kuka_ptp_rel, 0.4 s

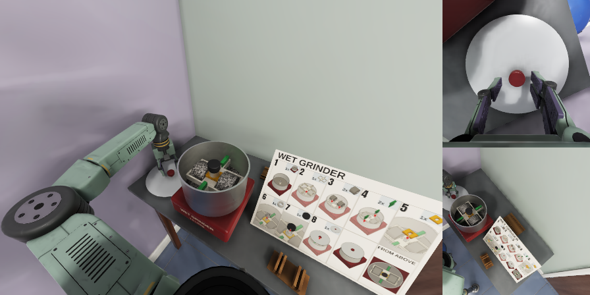R joints -70 96 89 87 84 91 135, 736 252 62, 0 0 -100, -47 88 -1, 56. Torso joints 620. Base. Camera 242 1 581, 78 0 -62, 1 -100 0

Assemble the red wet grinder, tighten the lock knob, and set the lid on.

PTP_REL {A1 0.26, A2 -0.58, A3 0.76, A4 -0.35, A5 0.40, A6 -0.27, A7 0.18}
